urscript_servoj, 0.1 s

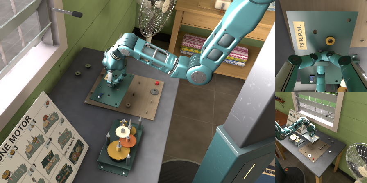R joints -51 9 97 -21 -71 -146, 367 316 132, 1 0 -100, -95 -32 -1, 6, tips 0 -6 150, 5 3 151, -19 11 152. Torso joints 811. Base. Camera -409 617 892, 63 -34 -70, -40 -91 9
servoj([-0.8986, 0.1544, 1.6983, -0.3724, -1.2389, -2.5524])
rq_move(244)
set_thumb([0.000, -0.006, 0.150])
set_index([0.005, 0.003, 0.151])
set_middle([-0.019, 0.011, 0.152])
set_torso([0.811])
set_base([0.000, 0.000, 0.0000])

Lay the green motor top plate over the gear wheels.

servoj([-1.0447, 0.1006, 1.8182, -0.4414, -1.3601, -2.4478])
rq_move(230)
set_thumb([0.000, 0.012, 0.138])
set_index([-0.020, -0.012, 0.129])
set_middle([0.009, -0.005, 0.133])
set_base([0.000, 0.000, -0.0003])
